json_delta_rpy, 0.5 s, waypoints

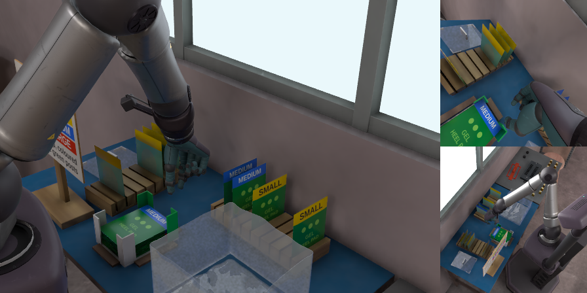R 431 153 104, -24 -12 -96, 78 57 -27, 15, tips 15 26 124, 15 68 126, 6 43 74, -10 40 66, -22 39 59. Base. Camera 51 -711 707, 43 77 -48, 87 -49 1

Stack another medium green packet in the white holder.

{"arm": {"position": {"x": 73.4, "y": -34.7, "z": 38.0}, "rotation": {"roll": 5.1, "pitch": -5.9, "yaw": 37.6}, "thumb": {"thumb_x": 0.1, "thumb_y": -0.2, "thumb_z": 0.0}, "index": {"index_x": 0.1, "index_y": 0.0, "index_z": -0.3}, "middle": {"middle_x": -0.1, "middle_y": 0.2, "middle_z": 0.2}, "ring": {"ring_x": 0.0, "ring_y": -0.2, "ring_z": -0.7}, "little": {"little_x": 0.2, "little_y": -0.1, "little_z": 0.0}}}
